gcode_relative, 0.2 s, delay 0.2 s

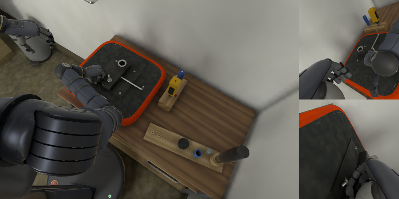R 470 -72 68, -8 -42 -90, 91 -40 10, 0, tips 18 41 106, 19 53 107, 7 44 68, -10 41 60, -22 41 55. L 441 132 300, 6 -9 -99, -54 84 -10, 61, tips 15 -9 125, 21 -85 126, 4 -85 125, -12 -86 122, -27 -88 109. Base. Camera 22 -361 902, 43 3 -90, 19 -98 6

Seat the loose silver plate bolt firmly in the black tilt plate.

T1 G91 G1 X0.9 Y7.8 Z-0.4 A1.7 B-0.6 C-3.6 S0.0
